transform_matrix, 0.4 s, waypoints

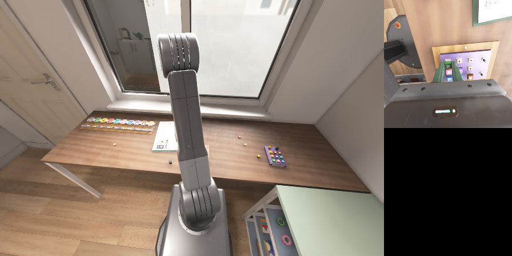R 352 37 53, 0 0 -100, 100 0 0, 17. Base. Camera -87 8 739, 71 7 -70, 10 -100 0
matrix: 0.002 1.000 0.004 0.352 1.000 -0.002 0.000 0.037 0.000 0.004 -1.000 0.053; gripper: 0.017
base: 0.000 0.000 0.000

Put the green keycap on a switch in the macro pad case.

matrix: -0.007 1.000 0.003 0.352 1.000 0.007 -0.001 0.037 -0.001 0.003 -1.000 0.046; gripper: 0.000
